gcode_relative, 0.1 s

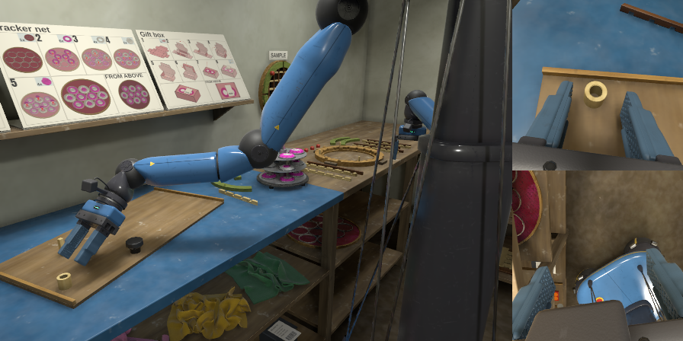R 572 -187 857, 0 0 -100, -42 -91 0, 94. L -98 809 830, -68 40 -61, 52 86 -1, 49. Base. Camera -789 405 1233, 95 1 -30, 0 -100 -1

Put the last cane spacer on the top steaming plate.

T2 G91 G1 X-8.0 Y4.5 Z-8.9 A0.0 B0.0 C0.0 S36.0
